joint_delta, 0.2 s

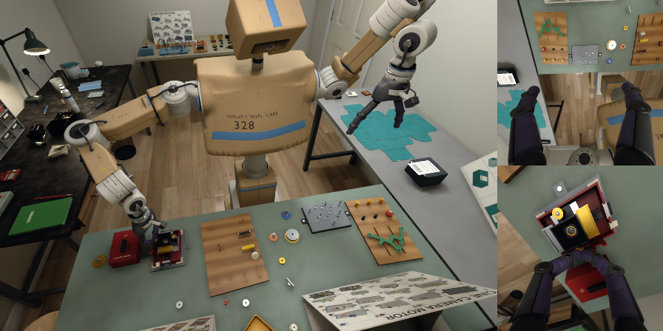R joints 68 72 -84 108 -78 -11 154, 293 -444 89, 0 -1 -100, 87 -49 0, 0, tips 0 -6 145, 0 7 146. L joints 165 28 -129 105 -84 60 -123, 297 285 477, 0 0 -100, 0 -100 0, 126, tips 0 75 146, 0 -74 147. Torso joints 587. Base. Camera 773 -179 888, -69 13 -71, 20 98 -1

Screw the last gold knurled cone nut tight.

R497499499501504499503500t500502500i500498500 L500498499497499501497500 B500500500
